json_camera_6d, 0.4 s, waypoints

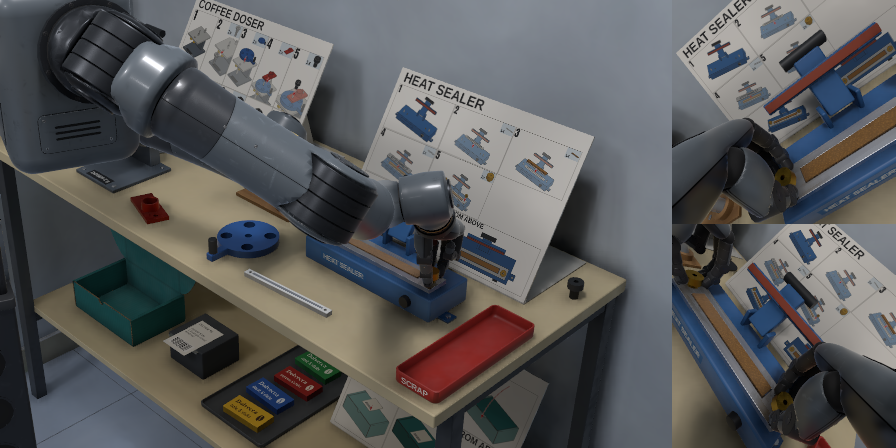R 156 79 1733, -2 87 49, 40 -45 80, 16, tips 16 30 124, 25 64 124, 6 61 124, -14 42 57. L -10 -5 1869, 0 87 49, -66 37 -65, 16, tips 17 -32 123, 25 -64 124, 6 -65 124, -14 -43 57. Base. Camera 1001, 2 -87 -50
{"right": {"position": [0.156, 0.079, 1.733], "rotation": [-0.918, -0.211, 0.336, 0.396, -0.447, 0.802], "gripper": 0.016, "thumb": [0.016, 0.030, 0.124], "index": [0.025, 0.064, 0.124], "middle": [0.006, 0.061, 0.124], "ring": [-0.014, 0.042, 0.057]}, "left": {"position": [-0.010, -0.005, 1.869], "rotation": [0.752, 0.327, -0.573, -0.660, 0.371, -0.654], "gripper": 0.016, "thumb": [0.017, -0.032, 0.123], "index": [0.025, -0.064, 0.124], "middle": [0.006, -0.065, 0.124], "ring": [-0.014, -0.043, 0.057]}, "base": [0.000, 0.000, 0.000]}

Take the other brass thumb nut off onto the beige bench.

{"right": {"position": [0.159, 0.079, 1.732], "rotation": [-1.000, 0.000, -0.031, -0.027, -0.491, 0.871], "gripper": 0.001, "thumb": [0.019, 0.051, 0.117], "index": [0.024, 0.055, 0.121], "middle": [0.006, 0.054, 0.120], "ring": [-0.013, 0.042, 0.057]}, "left": {"position": [-0.011, -0.006, 1.869], "rotation": [0.961, 0.145, -0.237, -0.278, 0.477, -0.834], "gripper": 0.002, "thumb": [0.020, -0.048, 0.118], "index": [0.025, -0.057, 0.122], "middle": [0.006, -0.055, 0.120], "ring": [-0.013, -0.043, 0.057]}, "base": [0.000, 0.000, 0.000]}
